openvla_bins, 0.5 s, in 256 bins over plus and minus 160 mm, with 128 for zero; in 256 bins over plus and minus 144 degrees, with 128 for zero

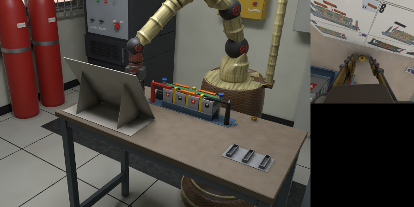R -99 -15 1616, -3 90 43, -96 -15 25, 45. Base. Camera 713, 2 -91 -42

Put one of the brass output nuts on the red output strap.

127 137 132 128 128 128 87 128 128 128
